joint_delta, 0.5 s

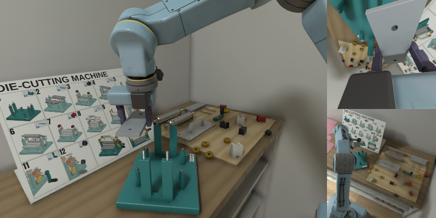R joints 4 28 42 93 -57 82 -100, 540 179 166, 12 -18 -98, 83 56 0, 53. Torso joints 453. Base. Camera 227 464 336, 64 -70 -32, -75 -66 -3

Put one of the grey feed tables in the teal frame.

R493550497565474399605494 B500500500
